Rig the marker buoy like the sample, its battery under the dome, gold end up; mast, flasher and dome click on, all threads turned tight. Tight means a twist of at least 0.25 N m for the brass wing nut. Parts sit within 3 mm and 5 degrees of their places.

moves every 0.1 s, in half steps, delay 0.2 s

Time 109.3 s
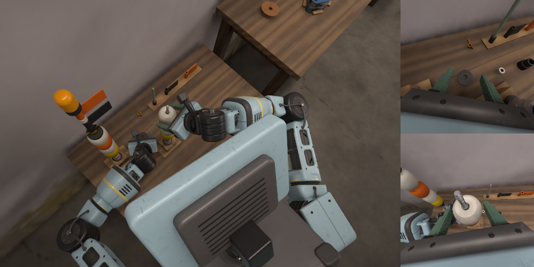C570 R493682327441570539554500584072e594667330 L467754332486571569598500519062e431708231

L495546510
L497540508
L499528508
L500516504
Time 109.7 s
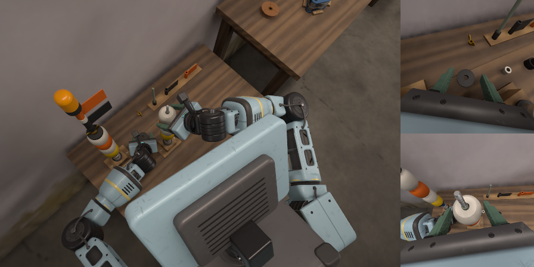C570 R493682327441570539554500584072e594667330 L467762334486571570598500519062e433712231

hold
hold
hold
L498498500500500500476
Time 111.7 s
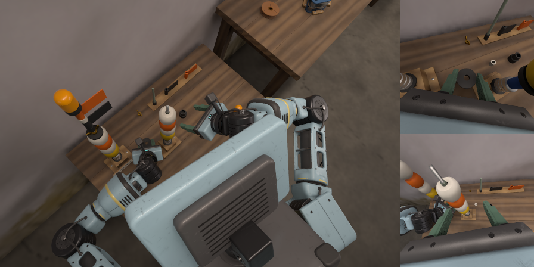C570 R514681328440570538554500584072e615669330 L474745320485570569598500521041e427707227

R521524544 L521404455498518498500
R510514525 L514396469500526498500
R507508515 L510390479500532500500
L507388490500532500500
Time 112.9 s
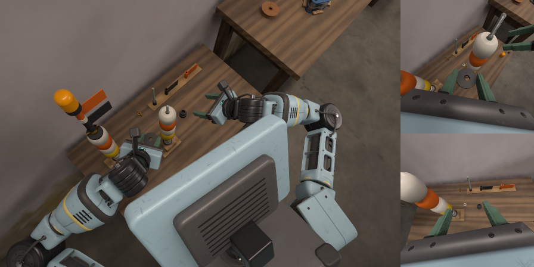C570 R524689342440571538554500584072e629675327 L484679307516571569597500477041e418672227

L537414521500480500500
L529440516500484500500e542442535
L519462509502490500500e525458516
L510480505502494500500e512480507
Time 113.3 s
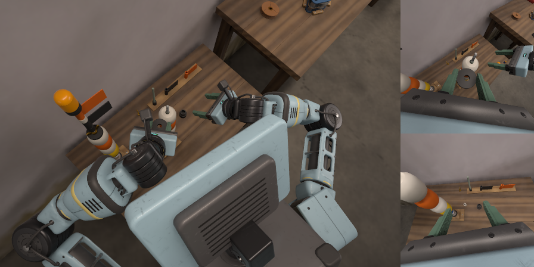C570 R524689342440571538554500584072e629675327 L492659311507571570599500489041e428657239

L506488502
hold
L502498502
hold
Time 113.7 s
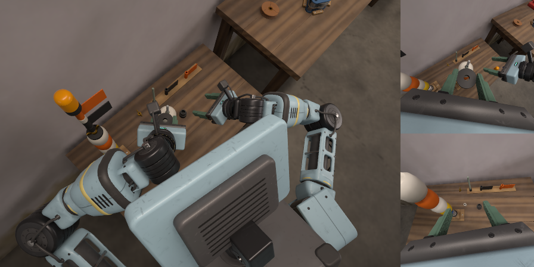C570 R524689342440571538554500584072e629675327 L495653312503571571600500495041e432651242

L500500500
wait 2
L501500518
L501502540
L502506556
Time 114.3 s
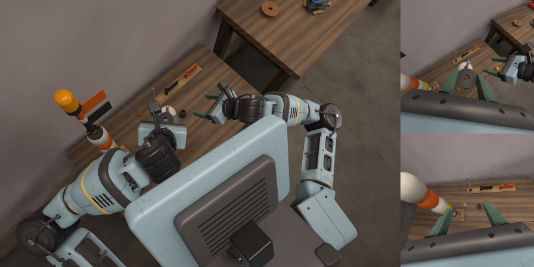C570 R524689342440571538554500584072e629675327 L495653313503570571600500495041e432651242

L504508558
L503522544
L502538524
L499546510
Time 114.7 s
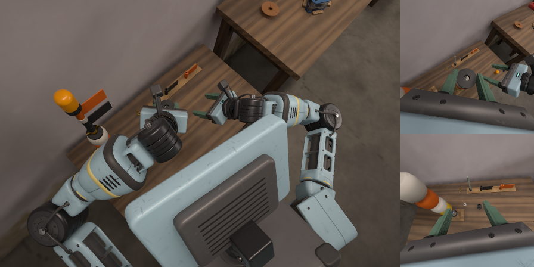C570 R524689342441571538554500584072e629675327 L496654324504571571600500495041e436652246

L498548502
L498542500
L500532500
L502528500
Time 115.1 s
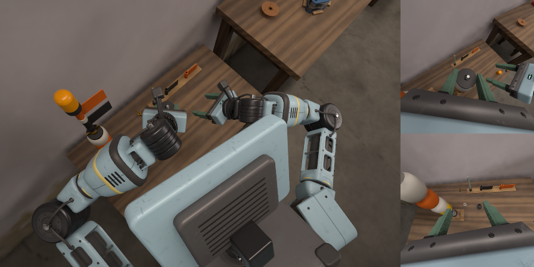C570 R524689342440571538554500584072e629675327 L495664326504571571600500495041e436657247

L500524498498500500519
L500514500
L500506500
hold
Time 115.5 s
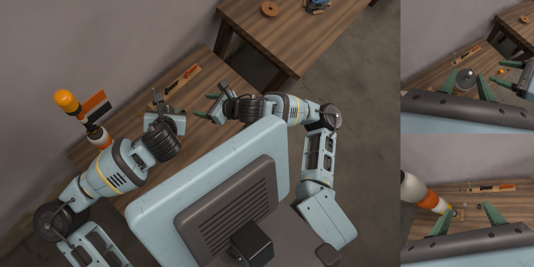C570 R524689342440571538554500584072e629675327 L495669326504571570600500495051e435661247

hold
hold
R506500523 L499490482
R513500545 L499478464
R519500568 L497458460
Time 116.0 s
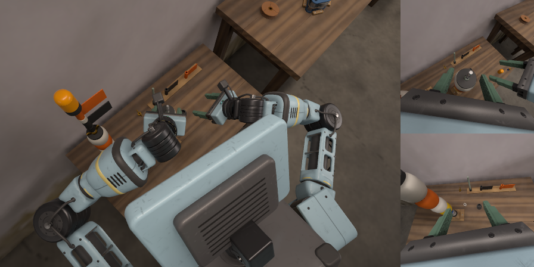C570 R524689342440571538554500584072e629675327 L496670326504571570600500495060e434661247

R523500578 L498442470
R521502568 L500432502
R515500547 L502438532
R508500529 L503452538
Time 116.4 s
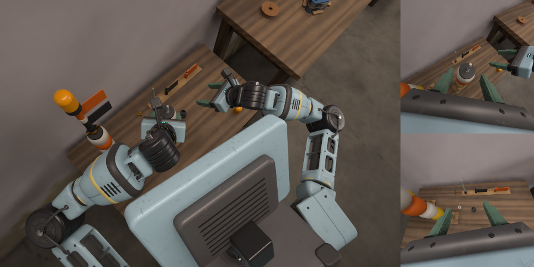C570 R527689353440571538554500584072e632676326 L495664319504571570600500495060e433657245

R503500516 L502468528
R502500506 L499482514
L499490508
L500496504
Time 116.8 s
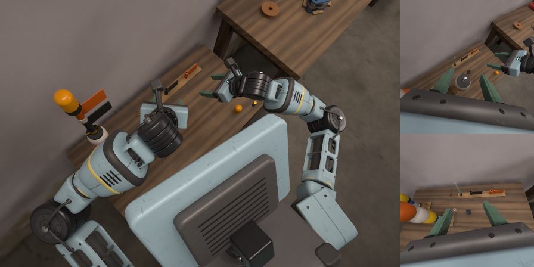C570 R530690363440571538554500584072e633676325 L495651325504571570600500495060e438650248

hold
hold
R500498500 L500498500
R500488498e496498500 L500488500502498500500e502494500
R500470498e490496499 L502472498e506486502
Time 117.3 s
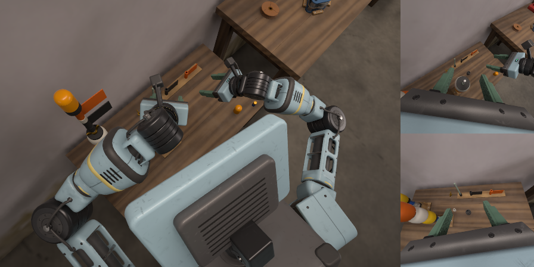C570 R530690363440570538554500584072e633676325 L495650326504571570600500495060e439650248

R500454500e486492499 L502456498e512478505
R500452500e484486499 L500452498e512476505
R500458500e488482497 L500458500e510474503
R500462502e490478495 L500462500e508472501
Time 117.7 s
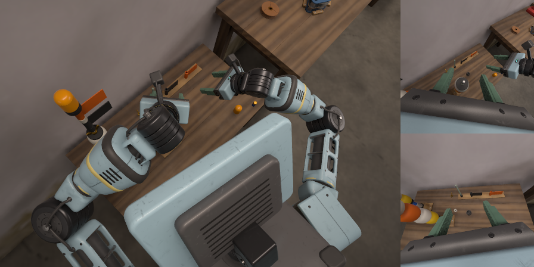C570 R530683363440570538554500584072e631675325 L496644326503570571600500496060e440647249

R500460502e490476495 L500460502e508470501
R500462500e490476495 L500462502e506470500
R500476500e494484494 L498476502e504480500
R498494502e496498496 L498494502e504496500
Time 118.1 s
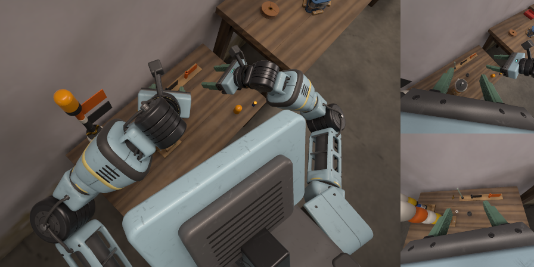C570 R530674363440570538554500584072e629670324 L496634326503570571600500495060e443640249

Re496504500
R500502500
hold
hold
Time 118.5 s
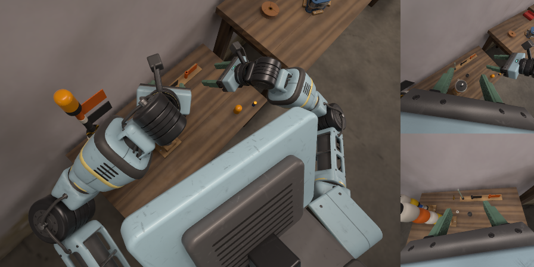C570 R530672363441571538554500584072e628669324 L495632326503571571600500496060e443639250

hold
B500497504
B500492512
B500487520
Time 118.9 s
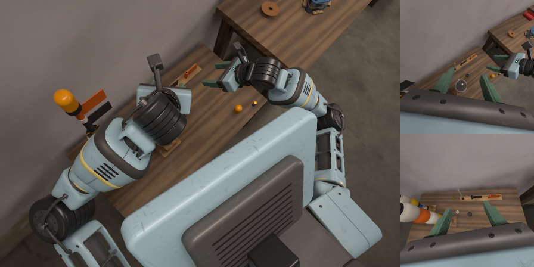C570 R530672363440571538554500584072e628669324 L495632326503570571600500496060e443638250

B499482526
B499478532
B500474538
B500470543
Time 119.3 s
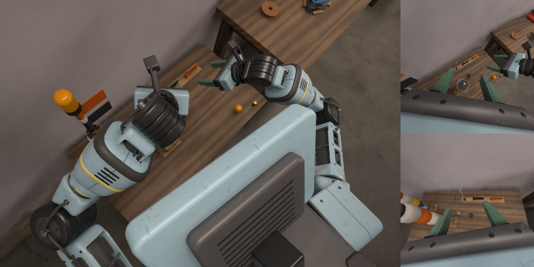C570 R526672363439571535550500587072e626669329 L493632325499570571600500501060e445638246

L500500502498500500500 B500467548
B500465551
B500464554
B500463555
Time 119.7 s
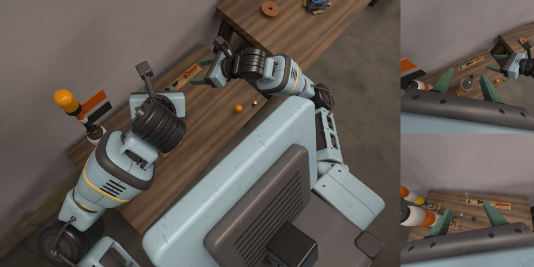C570 R516672364435571527539500592072e619669343 L489632322491571570599500513060e451638237

B501462556
B501462555
L500502502 B500464553
B500466550
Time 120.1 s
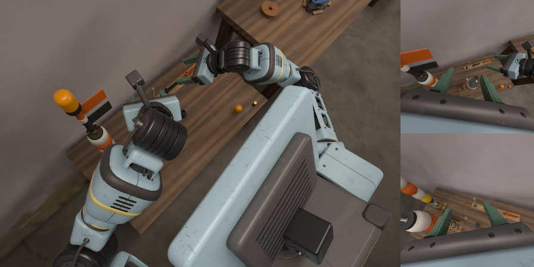C570 R503671363431571516523500597072e609669359 L483632317479571567596500529060e459638227

B500468547
B500471543
B500474538
B500478532
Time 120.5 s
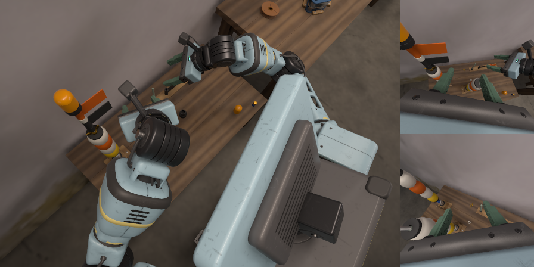C570 R493671361429571507510500600072e596669372 L479632312470571564591500542060e469638220

B500483526
B500488519
B499493511
hold
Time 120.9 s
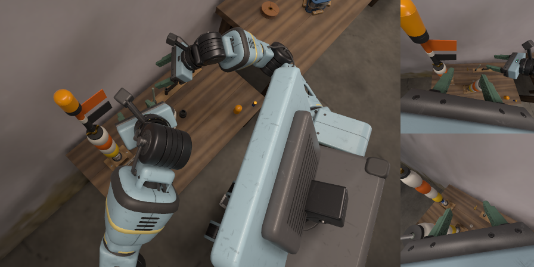C570 R484672358429571498498500600072e587669380 L476632308463571560585500552060e476638215

hold
hold
hold
hold
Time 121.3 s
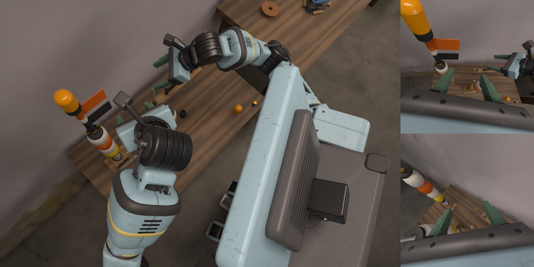C570 R483671357429571497496500600072e586669381 L476632307462571559584500554060e477638214

hold
hold
R494512502500504498462 L500506474500498500500
R488528505498508494500 L502514446
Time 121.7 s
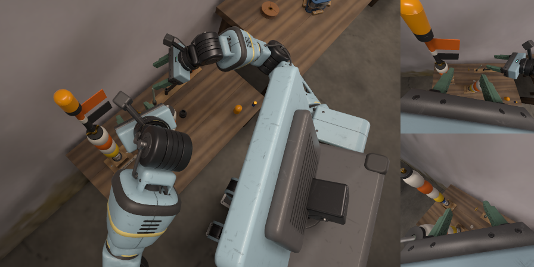C570 R483671357429571497496500600072e586669381 L476632307462571559584500554060e477638214

R475556506497516488500 L504520416500496500500
R465578510497522484500 L509524400500496500500
R459594511497526482500 L518522395500494500500
R459598511497528482500 L521522401500494498500e494508415
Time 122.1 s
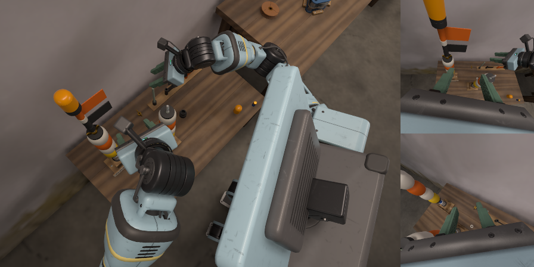C570 R479680358434575502505502600035e583670380 L477635294460571559583501556060e475641206

R459600511497528482500 L520516421500494498500e500492422
R459600511497524482500 L514510443e502490442
R459600509497520486500 L510506467498498500500
R459600507497516490500 L505504482498498500500
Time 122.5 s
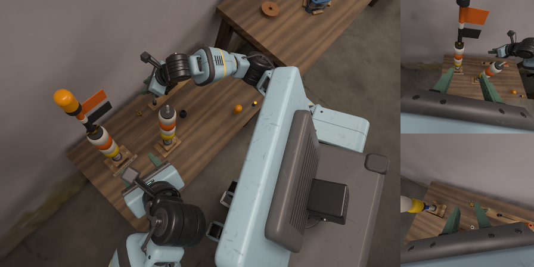C570 R470701360446584512524502597034e573676374 L480639275458570557581500559060e473644188

R464600505499514490500 L502502494
R466600506499514490500
R474602502499514492500
R484606503499512492500
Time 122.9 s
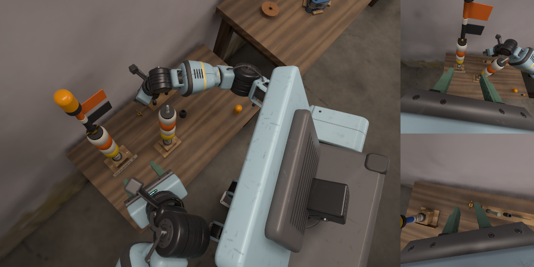C570 R462723362456588516536501593034e563682365 L482640271457571556580500560060e473643184

R496606500498508494500
R504596498
R512576499
R512552499
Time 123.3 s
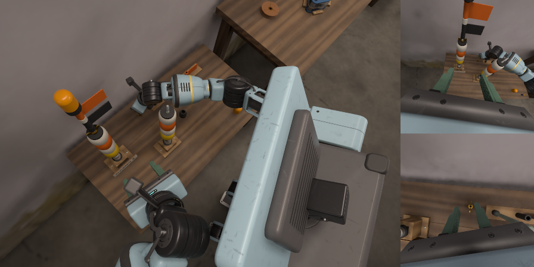C570 R460745362463591518543500590034e557689356 L481640271457571556580500560060e473643184

R510530499
R506518498
R502506500
hold
